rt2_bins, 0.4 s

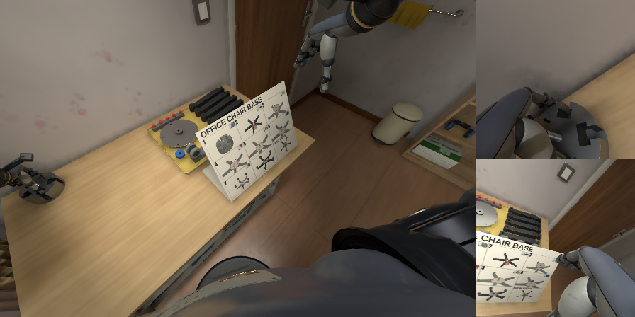R 462 -313 424, 0 0 -100, 100 0 0, 96, tips 15 -12 123, 21 106 124, 4 106 125, -13 107 122, -28 104 102. L 655 620 43, 0 0 -100, -88 -48 0, 83, tips 16 2 125, 24 -96 127, 6 -95 126, -10 -40 63, -21 -39 56. Base. Head -17 54. Camera 119 -22 652, 56 -17 -81, -30 -95 0

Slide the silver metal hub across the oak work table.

0 128 128 128 128 128 128 0 128 128 128 128 128 128 128 128 128 128 128 128 128 128 128 114 108 128 127 129 139 75 128 128 128 128 128 128 128 128 128 128 128 125 128 128 126 128 128 128 128 128
